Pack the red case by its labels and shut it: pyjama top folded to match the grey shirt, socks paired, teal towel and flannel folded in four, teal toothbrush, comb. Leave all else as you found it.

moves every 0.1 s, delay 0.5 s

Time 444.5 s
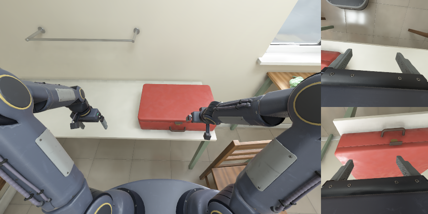C550 R552649353500589546400500500106e568535280 L415650340500600500400500500108e431538285 E500550

R522497493492500500500
R520497494493500500500
R518498494493500500500
R511499496
R504500498
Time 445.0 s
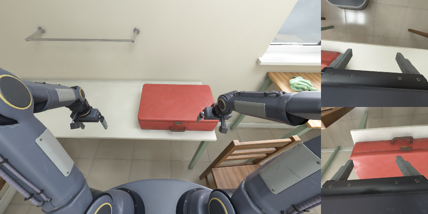C550 R566646350500596527400500499108e579537276 L415650340500600500400500500108e431538285 E500550

hold
hold
hold
hold
hold
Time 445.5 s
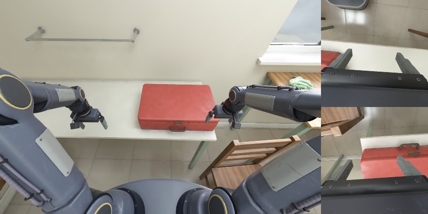C550 R575645347499599515400499499110e581538276 L415650340500600500400500500108e431538285 E500550

hold
R499500500
hold
R500499499
hold
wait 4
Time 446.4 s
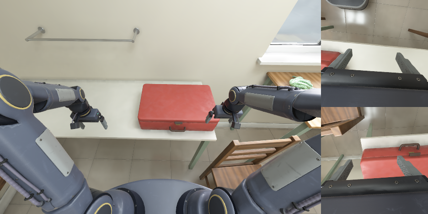C550 R575645347499599515400500499110e581538277 L415650340500600500400500500108e431538285 E500550

hold
hold
hold
hold
hold
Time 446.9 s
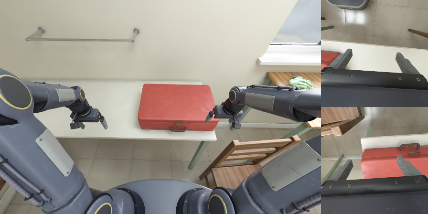C550 R575645347499599515400500499110e581538276 L415650340500600500400500500108e431538285 E500550

hold
hold
hold
